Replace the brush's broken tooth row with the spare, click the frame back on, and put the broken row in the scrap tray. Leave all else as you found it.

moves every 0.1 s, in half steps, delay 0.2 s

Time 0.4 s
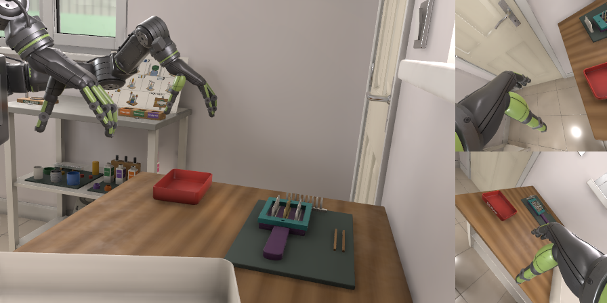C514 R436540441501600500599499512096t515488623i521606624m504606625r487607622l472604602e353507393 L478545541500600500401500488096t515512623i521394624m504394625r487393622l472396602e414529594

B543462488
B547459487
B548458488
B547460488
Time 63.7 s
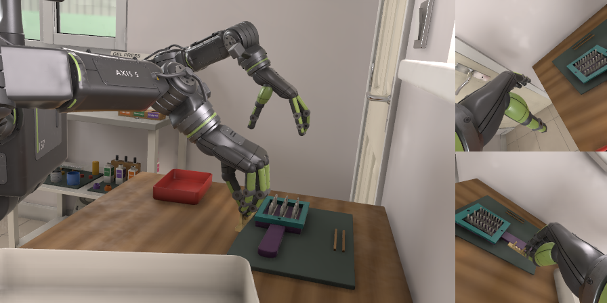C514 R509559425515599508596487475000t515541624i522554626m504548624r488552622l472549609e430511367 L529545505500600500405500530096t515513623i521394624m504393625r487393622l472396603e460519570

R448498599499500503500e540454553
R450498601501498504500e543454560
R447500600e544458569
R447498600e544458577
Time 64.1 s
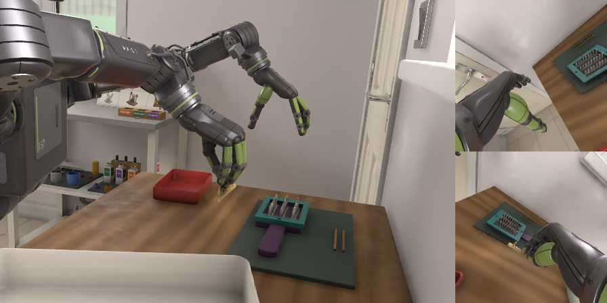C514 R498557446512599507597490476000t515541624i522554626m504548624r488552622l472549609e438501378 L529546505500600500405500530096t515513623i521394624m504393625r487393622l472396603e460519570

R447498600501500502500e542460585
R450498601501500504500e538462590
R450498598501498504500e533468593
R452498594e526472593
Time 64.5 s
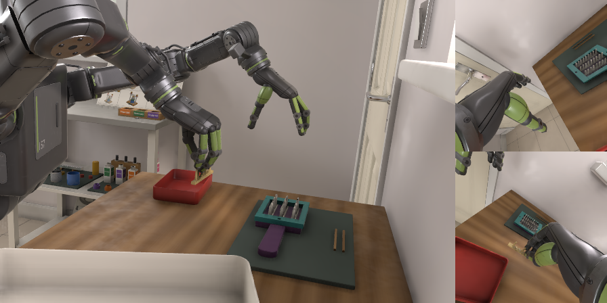C514 R488557468511599508597492476000t515541624i522554626m504548624r488552622l472549609e447492396 L529545505500600500405500530096t515513623i521394624m504393625r487393622l472396603e460519570

R455498588501500502500e519476590
R463498570502500503500
R475498545
R486498522
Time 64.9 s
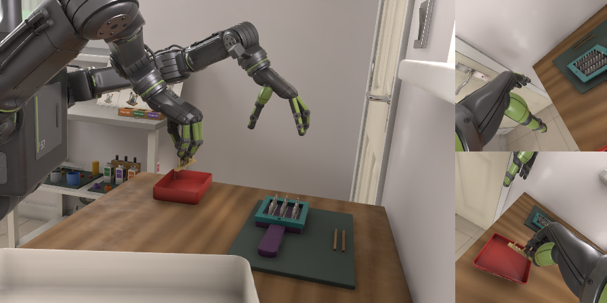C514 R478557486509599508597494476000t515541624i522554626m504548624r488552622l472549609e452487415 L529545505500600500405500530096t515513623i521394624m504393625r487393622l472396603e460519570

R493498507
hold
R498498501
hold
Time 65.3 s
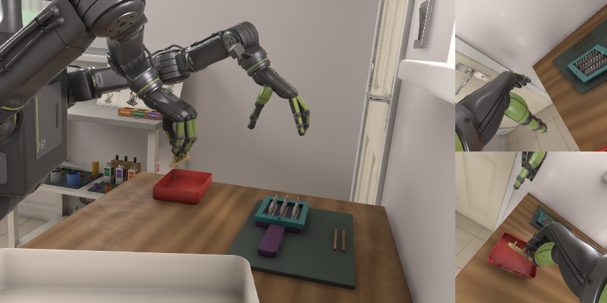C514 R476557489508599509597494476000t515541624i522554626m504548624r488552622l472549609e452487418 L529545505500600500405500530096t515513623i521394624m504393625r487393622l472396603e460519570

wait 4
R498498497t502512496i499489496r500499499
hold
hold
hold
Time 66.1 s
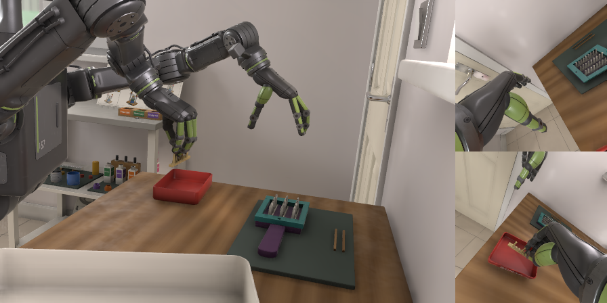C514 R476557489508599509597494477000t516541624i522553626m504548624r488552621l472549609e452487418 L529545505500600500405500530096t515513623i521394624m504393625r487393622l472396603e460519570

hold
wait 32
Ri498489495r500499500
hold
hold
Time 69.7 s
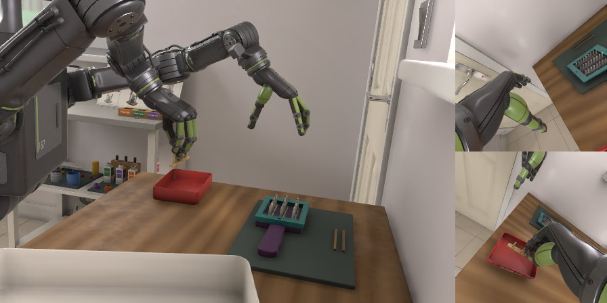C514 R476557489508599509597494477000t516540624i522553626m504548624r487552621l472549609e452487418 L529545505500600500405500530096t515513623i521394624m504393625r487393622l472396603e460519570

hold
hold
Rt501511496i499490496m501500500r501498499
Rt501508497i499492497
hold
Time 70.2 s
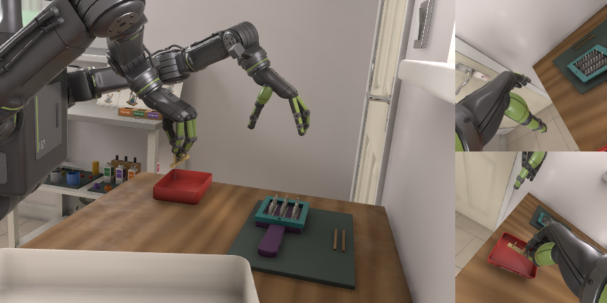C514 R476557489508599509597494477000t515540624i521553625m504548624r487553622l472549609e452487418 L529545505500600500405500530096t515513623i521394624m504393625r487393622l472396603e460519570

Rr500499500
Rt501509497
hold
hold
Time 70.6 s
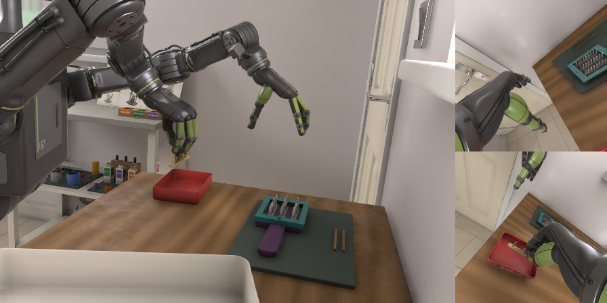C514 R476557489508599509597494477000t516540624i521553626m505548624r488553622l472549609e452487418 L529545505500600500405500530096t515513623i521394624m504393625r487393622l472396603e460519570

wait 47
R503516498500498500500
R506536498
R506550498500498500500
R504552499
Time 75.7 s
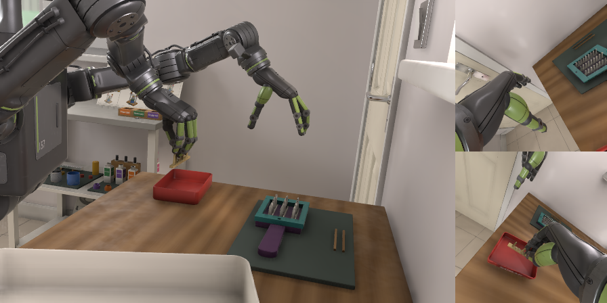C514 R477560489508599509597494477000t516540624i521553626m505548624r488553622l472549609e454489419 L529545505501600500405500530096t515513623i521394624m504393625r487393622l472396603e460519570

R502546499t500508497r500498499e516516516
R497534499
R497524499
R497520499
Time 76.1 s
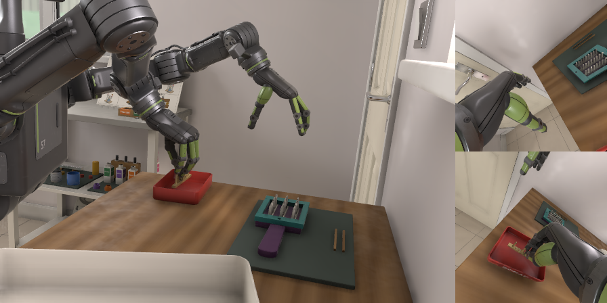C514 R478571489508599509597494478000t515540624i521553626m505548624r487552622l472549609e457493421 L529545505500600500405500530096t515513623i521394624m504393625r487393622l472396603e460519570

R499510498
R499502498
Rt501510497
Rt501512497i499491497
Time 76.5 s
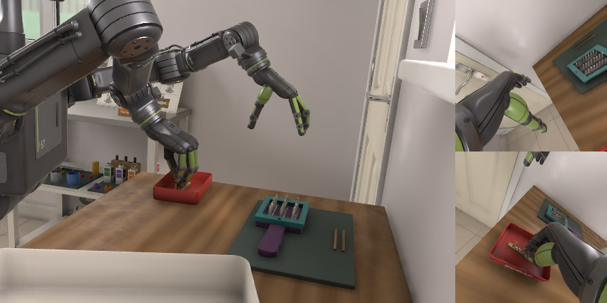C514 R478574489508599509597494478000t515539624i521553625m505548624r487552621l472549609e458494422 L529545505501600500405500530096t515513623i521394624m504393625r487393622l472396603e460519570

Rt501513496i499490496
hold
hold
Rt501509497i500493497
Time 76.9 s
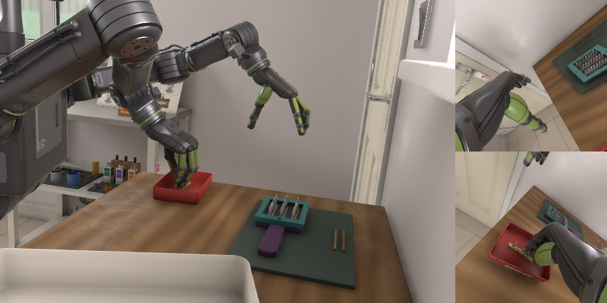C514 R478574489508599509597494478000t515540624i521553626m505548624r487552621l472549609e458494422 L529545505500600500405500530096t515513623i521394624m504393625r487393622l472396603e460519570

Rt500503499i500498499r500499500
Rt500499500i500501500m500501500r500501500l500501500
Rt500497500i499503500m500504500r500504500l500504500
Rt500495500i500506500m500507500r500508500l500506500
R497500499t500481499i500521500m500520501r500513500l500523500
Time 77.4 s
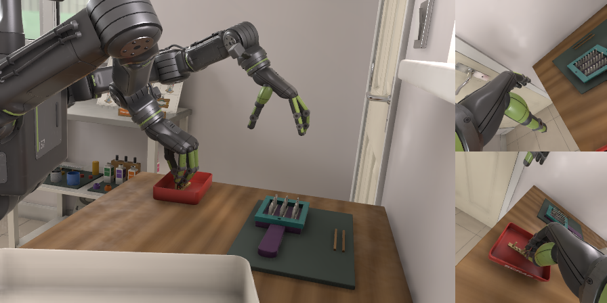C514 R478574489508599509597494478000t515538625i521555626m505549624r487553621l472550609e458494422 L529545505500600500405500530096t515513623i521394624m504393625r487393622l472396603e460519570

Rt500483500i500517500m500518501r500517500
Rt500489500m500515501
Ri500502500l501507500
Rl500503500
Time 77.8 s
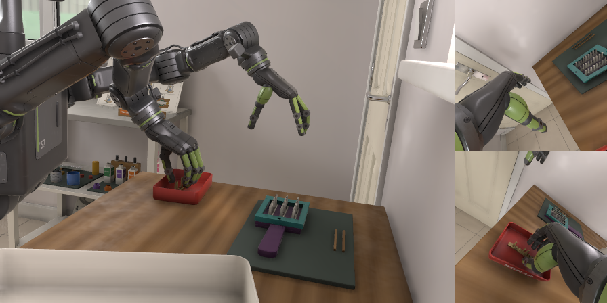C514 R478574489508599509597494478034t515521624i521573626m505569625r487571622l472572609e459494422 L529545505500600500405500530096t515513623i521394624m504393625r487393622l472396603e460519570

Rm499501500
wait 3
R499492498
R499474498
R498454497
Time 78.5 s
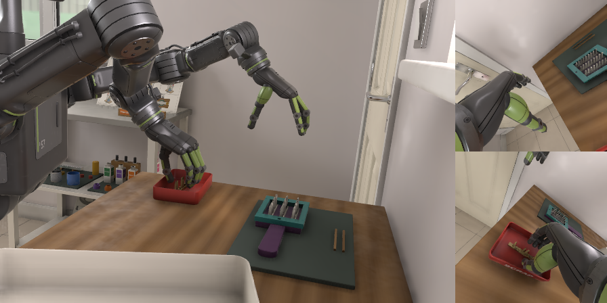C514 R478574489508599509597494478036t515521624i521573626m504572625r487573622l472575609e458494422 L529545505500600500405500530096t515513623i521394624m504393625r487393622l472396603e460519570

R495438489
R491432472
R485438445e458474430
R478448421
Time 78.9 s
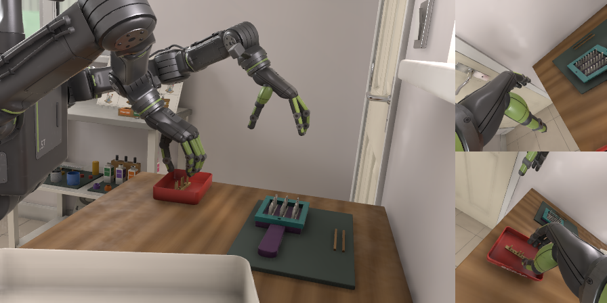C514 R478564487508599509597494478036t515521624i521573626m504572625r487573622l472575609e454489416 L529545505500600500405500530096t515513623i521394624m504393625r487393622l472396603e460519570

R475452408
R477456407
R478458413
R480464427
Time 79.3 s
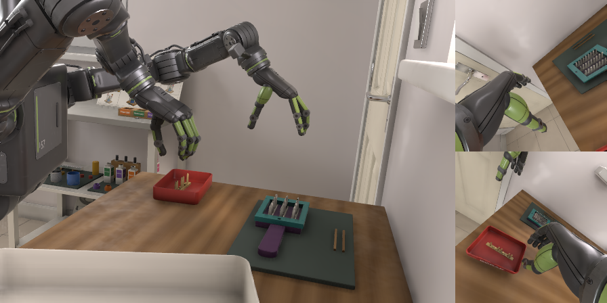C514 R473553471508599509597494478036t515521624i521573626m504572625r487573622l472575609e442488394 L529545505500600500405500530096t515513623i521394624m504393625r487393622l472396603e460519570

R485472445e454512442
R489482466e468506466
R496490486e486504486
R498496497
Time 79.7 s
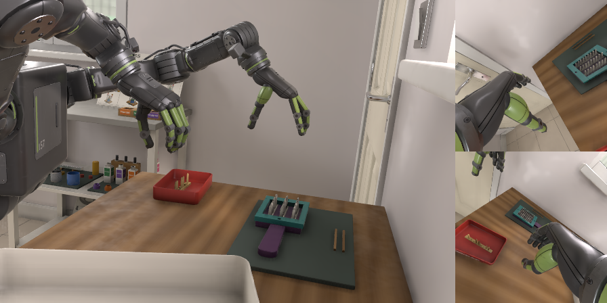C514 R470546456508599510597494478036t515521624i521573626m504572625r487573622l472575609e432491381 L529545505501600500405500530096t515513623i521394624m504393625r487393622l472396603e460519570

hold
R497498502499500498500
R497498502
hold
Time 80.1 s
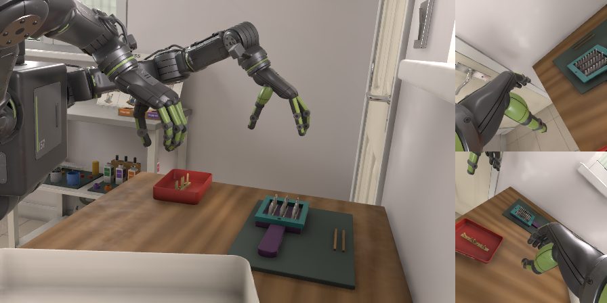C514 R470546455508599509597494478036t515521624i521573626m504572625r487573622l472575609e432492380 L529545505500600500405500530096t515513623i521394624m504393625r487393622l472396603e460519570

hold
hold
R499498503
hold
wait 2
